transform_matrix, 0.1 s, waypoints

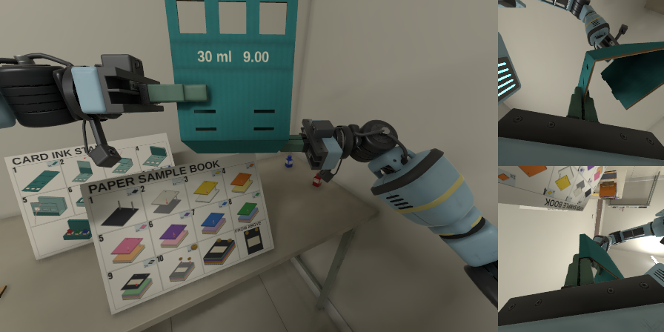R 541 -69 350, 1 100 0, -96 1 -26, 2. L 465 49 460, -1 -100 1, 97 -1 -23, 2. Base. Head -3 30. Camera 192 -5 503, 86 -4 -51, -5 -100 0
right matrix: 0.264 -0.965 0.008 0.541 0.002 0.009 1.000 -0.069 -0.965 -0.264 0.004 0.350; gripper: 0.002
left matrix: -0.233 0.973 -0.012 0.465 -0.004 -0.013 -1.000 0.049 -0.973 -0.232 0.007 0.460; gripper: 0.002
base: 0.000 0.000 0.000
head: -0.052 0.530

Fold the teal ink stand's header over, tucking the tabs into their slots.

right matrix: 0.349 -0.937 -0.010 0.527 0.009 -0.008 1.000 -0.069 -0.937 -0.350 0.006 0.351; gripper: 0.000
left matrix: -0.346 0.938 -0.012 0.468 -0.001 -0.013 -1.000 0.049 -0.938 -0.346 0.005 0.464; gripper: 0.000
